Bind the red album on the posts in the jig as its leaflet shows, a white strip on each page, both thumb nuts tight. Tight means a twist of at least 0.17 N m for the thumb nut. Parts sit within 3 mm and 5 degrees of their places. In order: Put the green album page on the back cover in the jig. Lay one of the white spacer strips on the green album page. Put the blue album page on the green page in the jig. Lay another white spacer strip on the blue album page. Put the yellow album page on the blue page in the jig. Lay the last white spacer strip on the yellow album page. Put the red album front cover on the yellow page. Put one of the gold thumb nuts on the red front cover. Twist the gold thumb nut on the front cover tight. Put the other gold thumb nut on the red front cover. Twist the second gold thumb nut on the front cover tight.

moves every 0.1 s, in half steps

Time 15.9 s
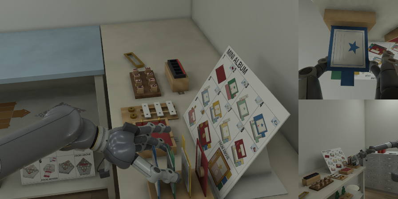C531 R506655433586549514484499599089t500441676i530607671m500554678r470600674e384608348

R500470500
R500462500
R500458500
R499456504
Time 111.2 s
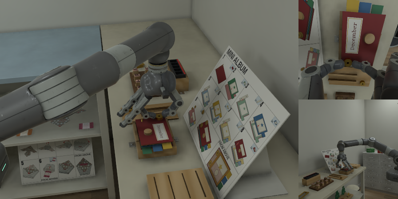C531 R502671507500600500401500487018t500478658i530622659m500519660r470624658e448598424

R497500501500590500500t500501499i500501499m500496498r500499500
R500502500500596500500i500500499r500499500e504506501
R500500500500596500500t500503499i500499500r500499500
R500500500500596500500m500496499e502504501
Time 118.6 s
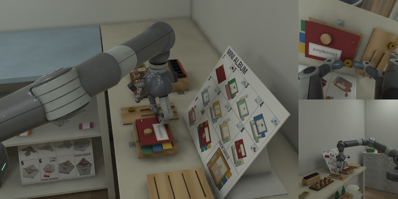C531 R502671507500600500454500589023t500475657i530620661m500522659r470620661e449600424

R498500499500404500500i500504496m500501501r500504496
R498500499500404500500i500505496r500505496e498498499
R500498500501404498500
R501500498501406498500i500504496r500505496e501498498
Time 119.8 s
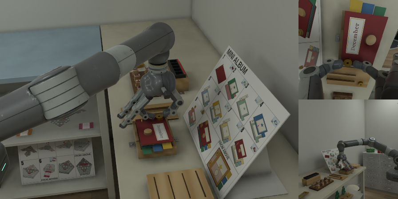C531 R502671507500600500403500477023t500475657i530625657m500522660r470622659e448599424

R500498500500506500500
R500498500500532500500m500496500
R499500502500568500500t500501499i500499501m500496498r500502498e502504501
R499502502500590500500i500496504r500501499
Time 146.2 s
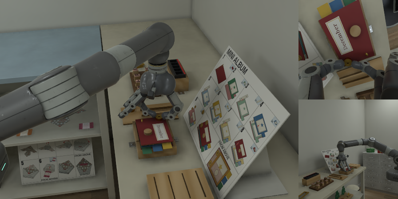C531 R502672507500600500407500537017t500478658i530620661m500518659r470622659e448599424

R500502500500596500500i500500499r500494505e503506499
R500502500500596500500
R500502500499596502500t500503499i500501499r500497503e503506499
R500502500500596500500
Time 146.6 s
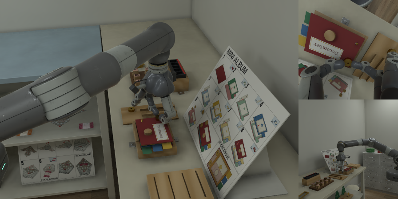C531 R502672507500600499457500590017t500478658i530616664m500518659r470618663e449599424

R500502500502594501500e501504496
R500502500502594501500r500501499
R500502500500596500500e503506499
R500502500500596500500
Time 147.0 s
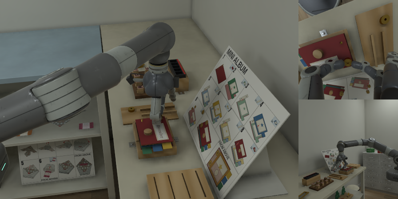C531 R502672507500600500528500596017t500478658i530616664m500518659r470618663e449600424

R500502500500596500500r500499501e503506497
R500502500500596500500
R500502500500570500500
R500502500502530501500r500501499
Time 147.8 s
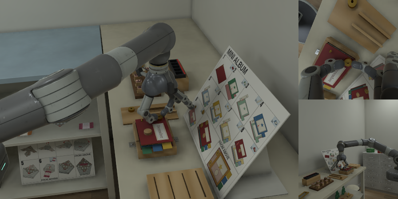C531 R502672507500600501576500565017t500478658i530615665m500519659r470618662e449600423

R500502500500454500500t500499500i500501500m500501500e501504503
R500502500498420499500t500497500m500503500
R498502499500404500500t500496500e499498502
R497500501500402500500t500497500i500500501
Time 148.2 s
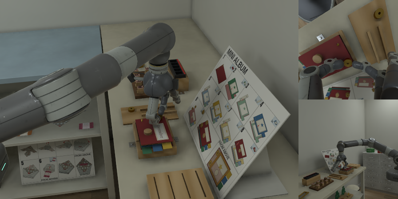C531 R502672507500600500526500597022t500475658i530616664m500521659r470615665e449600424

R500500500500404500500i500502498m500502500r500503497e500500500
R500498500500404500500i500505496r500505496
R500498500500404500500i500506495r500509493e499498502
R498498499500406500500i500509492
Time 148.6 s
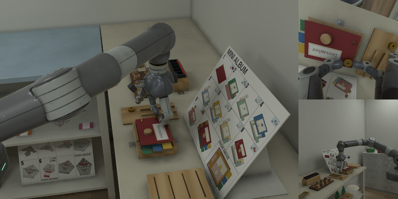C531 R502672507499600500454500589024t500475657i530620662m500522659r470620662e449600424

R498500499500406500500i500505495m500501501r500505496e498498499
R500500500501404498500i500504496r500504496
R500500500501404498500i500505496e500498500
R501498498500406500500i500505496
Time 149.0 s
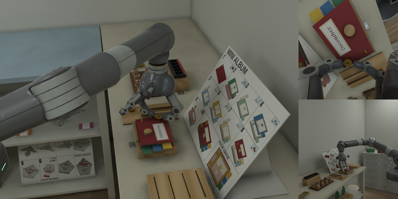C531 R502672507500600500406500535025t500474657i530622659m500523660r470624658e448599424

R501500498500406500500i500505496e500498500
R500500500500404500500
R498500499500430500500
R500500500500470500500e501502498
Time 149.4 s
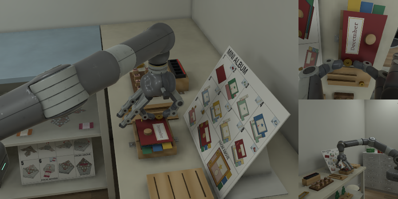C531 R502672507500600500403500477025t500474657i530625657m500523660r470624657e448598424

hold
hold
Rt500501501m500499500
R498498499498504499500t500505501m500495500
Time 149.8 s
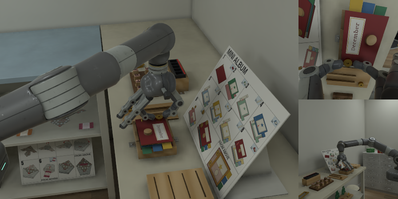C531 R502672507500600500403500477025t500475658i530625657m500523660r470624657e448599424

R500498500498512499500t500505500
R500498500500536500500t500505500m500495500
R500500500500560500500t500500499i500499501m500498499e499504496
R500500500500570500500t500501498i500496503m500496497r500497503
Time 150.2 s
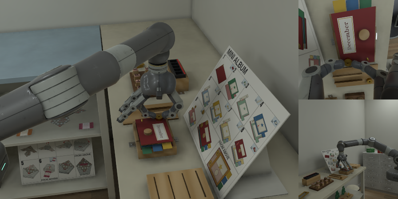C531 R502672507500600500400500510017t500478658i530625657m500519660r470624657e448598424

R500502500500566500500t500502498i500495504m500495497r500495504
R500502500500540500500t500503499i500495504m500495498r500494505
R500502500500514500500i500496504r500495504
Rt500504499i500495504r500496503
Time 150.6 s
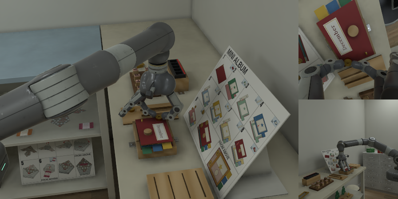C531 R502671507500600500406500535017t500478658i530619662m500518659r470618662e448598424

Rt500504498i500495504m500494498r500496503
Ri500499501m500495498
R500500500500494500500t500501499i500503498m500498499r500501500
R500500500500486500500t500499500m500501500r500503498e503506497
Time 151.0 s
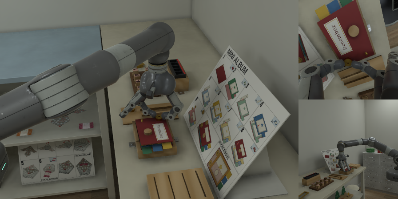C531 R502671507500600500405500532017t500478658i530618663m500519659r470617663e448598424

R500500500500464500500t500497500m500502500r500502498
R500500500500442500500t500497500m500503500
R500498500500430500500r500499500e498500499
R498498499500432500500i500503498m500502500r500501499
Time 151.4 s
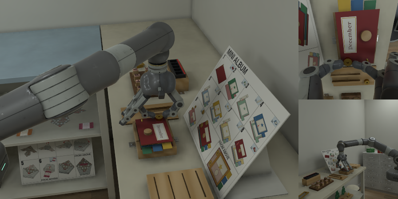C531 R502671507500600500401500488022t500475658i530619662m500521659r470612668e448598424

R501500498500458500500i500504496m500502500r500504497
Ri500505496r500506495
Ri500505496r500515488
hold
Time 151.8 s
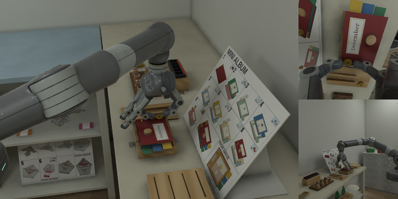C531 R502671507500600500403500477024t500475658i530622659m500523659r470617663e448598424

Rt500505500m500496500r500510491
hold
Rt500505500
Rt500504500m500496500
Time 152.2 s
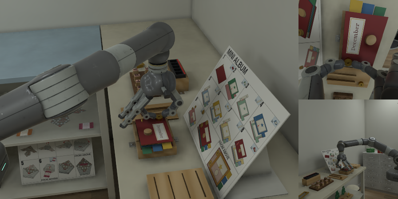C531 R502671507500600500403500477017t500479658i530624657m500519660r470619662e448598424

Rt500498500m500496501
Rt500501499m500496499
Rt500507495i500496503m500487493r500502498
Rt500514492i500493506m500479487r500498501
Rt500516491i500493506m500476485r500495504
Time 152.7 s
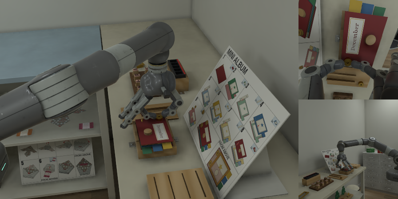C531 R502671507500600500403500477016t500478658i530621660m500518660r470617664e448598424

Rt500518491i500492506m500475484r500495504
Ri500492506m500474484r500496502
R500502500500504500500i500492506r500497502
R500502500500514500500t500517490i500492505m500474483
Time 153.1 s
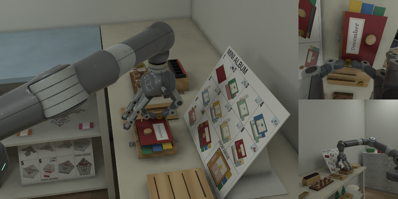C531 R502671507500600500402500478016t500479658i530612667m500518661r470609669e448598424

R498502499500546500500i500492505r500494504e504506499
R497502501499580502500i500494504r500496503
R499502502501596503500i500493504
R499502502500598500500e502504501
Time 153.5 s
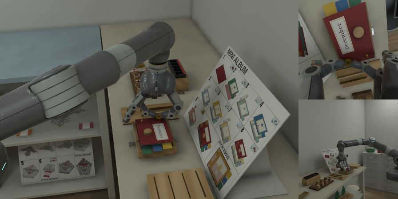C531 R502671507500600500404500529016t500479658i530604673m500518661r470606672e448598424

R499502502500588500500i500498501r500502499
R499502502500568500500i500498501
R500502500500554500500e503506499
R500502500500550500500
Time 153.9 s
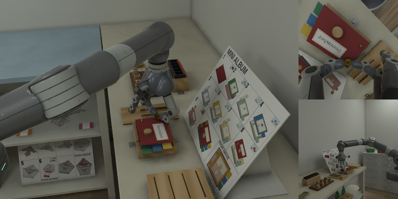C531 R502671507500600500434501575016t500479658i530600675m500518661r470606671e448599424

R500502500502550501500
R499502502502550501500
R499502502499550502500e503506503
R500502500499550502500
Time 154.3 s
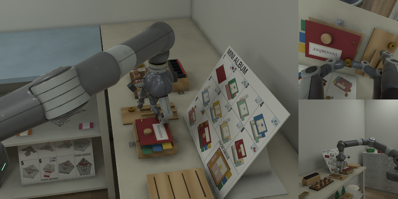C531 R502671507500600500467500594015t500479658i530599675m500517660r470606671e449599424

R502502501500550500500
R500502500500550500500
R500502500500550500500e501504496
R500502500500550500500
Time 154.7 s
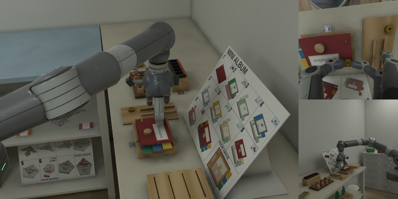C531 R502671507500600500504500600015t500479658i530599675m500517660r470606671e449599424

R500502500500550500500
R500502500500550500500
R500502500502540501500e503506497
R500502500502520501500
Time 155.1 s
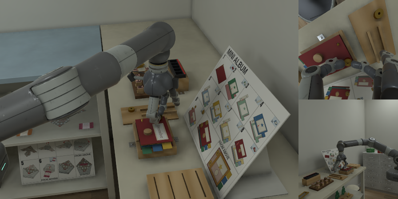C531 R502671507500600500537500593015t500479658i530599675m500517660r470606671e449600424

hold
R500502500500502500500
hold
R500502500500512500500
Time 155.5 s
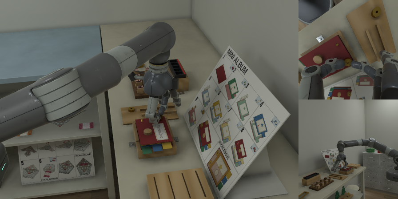C531 R502671507500600500540500591015t500479658i530599675m500517660r470606671e449600424

R500502500500532500500
R500502500500546500500e503504499
R500502500500550500500
R500502500500552500500
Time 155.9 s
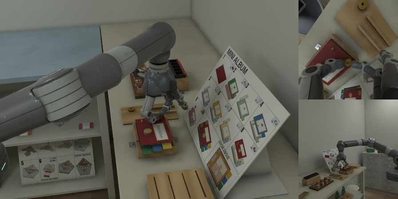C531 R502671507500600500567500574015t500479658i530599675m500517660r470606671e449600424

R500502500500554500500e501506496
R501502498500542500500
R501502498500522500500
hold
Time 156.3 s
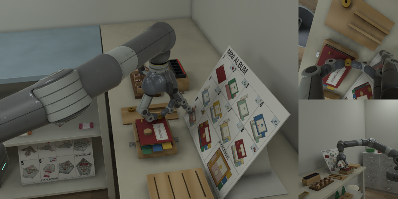C531 R502671507500600500583500556015t500479658i530599675m500518660r470606671e449601424

hold
R500500500500500500500
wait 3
Rt500515492i500499500m500476485
Rt500507496m500488494r500501500
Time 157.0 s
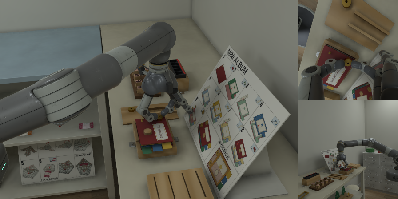C531 R502671507500600500582500557015t500479658i530599675m500517660r470606671e449600424

Rt500499500i500501500m500500501
Rt500498500i500501500m500502500
Rt500497500m500503500r500500501
Rt500495500m500505500r500498502
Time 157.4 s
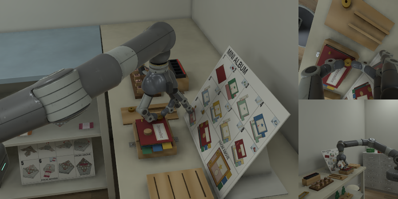C531 R502671507500600500583500556017t500478658i530600675m500519660r470607671e449600424

Ri500509494m500505500r500506496
Ri500517489r500507495
Rt500499500i500519487r500514490
Ri500515489r500508494
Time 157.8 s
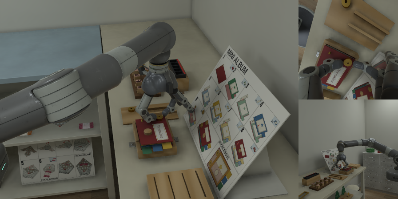C531 R502671507500600500583500556026t500474658i530614666m500523660r470612667e449601424

Ri500510492r500507494
Ri500506495r500505496
Rr500505496
Ri500502498r500507494
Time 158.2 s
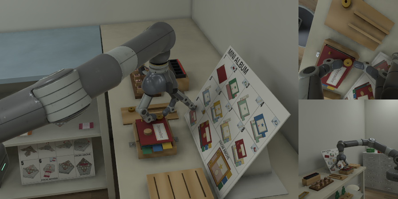C531 R502671507500600500583500556026t500474658i530624658m500523661r470622660e449600424

Rr500509491
hold
R500498500t500498500m500503500
R497490501500498500500t500496500m500505500r500502498
R495480503500492500500r500504496
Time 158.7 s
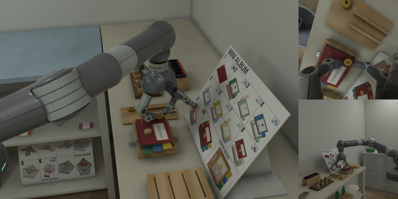C531 R502670507500600500582500557031t500472658i530625657m500527661r470624658e449600424

R493476508500480500500r500501499
R490476512500468500500r500502498
R486482517500454500500
R483490520500442500500t500499500e499498510
